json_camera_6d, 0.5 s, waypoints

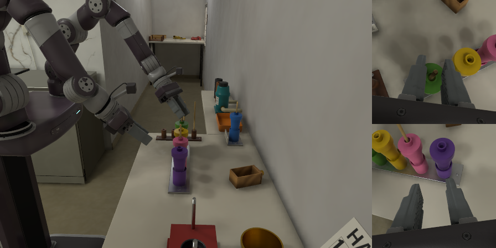R -122 36 780, 64 57 52, 36 37 -86, 34. L -11 -40 998, 56 83 -7, -56 31 -77, 24. Base. Camera 519, 2 -92 -39
{"right": {"position": [-0.122, 0.036, 0.780], "rotation": [0.674, -0.738, -0.032, 0.362, 0.368, -0.856], "gripper": 0.034}, "left": {"position": [-0.011, -0.040, 0.998], "rotation": [0.614, -0.467, -0.637, -0.560, 0.312, -0.768], "gripper": 0.024}, "base": [0.000, 0.000, 0.000]}

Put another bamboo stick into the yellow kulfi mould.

{"right": {"position": [-0.121, 0.037, 0.780], "rotation": [0.675, -0.738, -0.024, 0.363, 0.361, -0.859], "gripper": 0.034}, "left": {"position": [-0.020, -0.090, 0.987], "rotation": [0.620, -0.458, -0.637, -0.559, 0.311, -0.769], "gripper": 0.024}, "base": [0.000, 0.000, 0.001]}
